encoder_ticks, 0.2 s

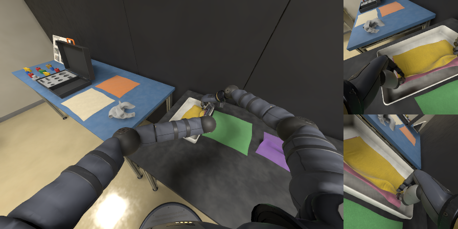R joints 65 46 -72 59 104 -47 -52, 677 -315 33, 12 1 -99, 65 76 9, 0, tips 13 35 124, 17 48 125, 7 45 62, -10 43 56, -22 42 51. L joints 65 -16 -90 67 30 -96 141, 521 -187 32, 21 -33 -92, -64 -76 12, 0, tips 14 -39 124, 17 -53 125, 7 -44 64, -10 -43 57, -22 -41 52. Torso joints 688. Base. Head -8 46. Camera 130 -12 581, 69 -10 -72, -14 -99 0
2790,2569,1231,2722,3229,1510,1454,0,13,35,124,17,48,125,7,45,62,-10,43,56,-22,42,51,2793,1861,1029,2815,2393,954,3655,0,14,-39,124,17,-53,125,7,-44,64,-10,-43,57,-22,-41,52,688,0,0,2048,1956,2571

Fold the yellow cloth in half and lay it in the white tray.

2719,2595,1307,2740,3318,1555,1353,0,17,51,119,20,31,117,7,44,63,-10,43,56,-21,42,51,2792,1859,1029,2814,2393,954,3655,0,15,-44,122,18,-47,123,7,-44,65,-10,-43,57,-22,-41,52,688,0,0,2048,1957,2571
